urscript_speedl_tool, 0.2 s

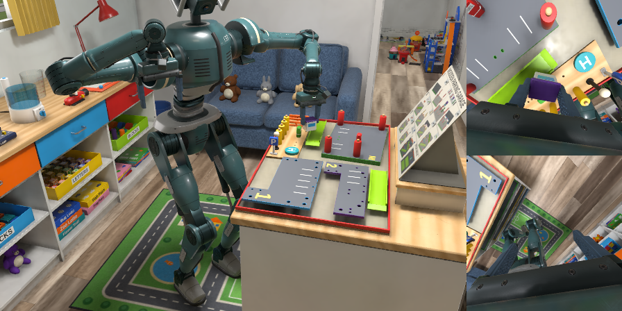R -235 453 1264, -1 100 0, -85 -1 -52, 110. L 286 685 1613, 0 100 -1, -95 -1 -32, 51. Base. Camera 800, -1 46 89, 100 3 0

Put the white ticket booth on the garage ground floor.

speedl(in_tool([0.000, 0.000, 0.000, 0.00, 0.00, 0.00]), a=5) # right
rq_move(0) # right
speedl(in_tool([0.009, -0.072, 0.007, 0.01, -0.05, 1.36]), a=5) # left
rq_move(160) # left
set_base([0.000, 0.000, 0.00])
